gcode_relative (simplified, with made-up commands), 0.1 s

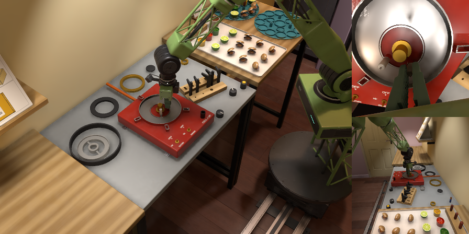R 824 147 892, 0 1 -100, -18 -98 0, 10. Base. Camera 847 1260 1998, -3 -69 -72, -100 5 0

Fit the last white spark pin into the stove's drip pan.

G91 G1 X0.0 Y0.0 Z0.0 A0.0 B0.0 C0.0 S20.8
